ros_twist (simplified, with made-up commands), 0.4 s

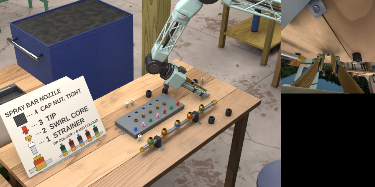R 618 -125 28, -80 -13 -59, 16 -99 0, 27. Base. Camera 890 1667 1248, 3 -82 -57, -100 -4 0

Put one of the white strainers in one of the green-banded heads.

twist: {linear: {x: 0.000, y: 0.000, z: 0.001}, angular: {x: 0.00, y: 0.01, z: 0.00}}
gripper: {position: 0.010}
cmd_vel: {linear: {x: 0.000, y: 0.000}, angular: {z: 0.000}}
